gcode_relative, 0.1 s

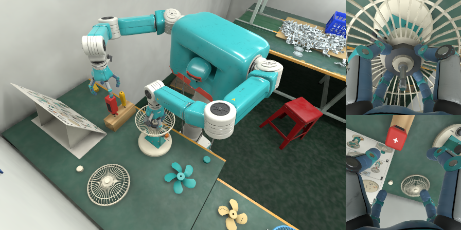R 496 -204 318, 1 0 -100, 14 99 0, 89, tips 0 -51 123, 52 0 123, 0 51 123, -51 0 123. L 384 10 189, 0 0 -100, 97 -23 0, 46, tips 0 30 122, 30 0 122, 0 -30 122, -29 0 122. Base. Camera 711 416 901, -47 -42 -78, -74 67 8

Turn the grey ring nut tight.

T1 G91 G1 X0.0 Y0.0 Z0.0 A0.0 B0.0 C0.0 S89.8
T2 G91 G1 X0.0 Y0.0 Z0.0 A0.0 B-0.1 C-1.5 S31.4
T2 M100 (middle) 0.0 -1.0 -0.1
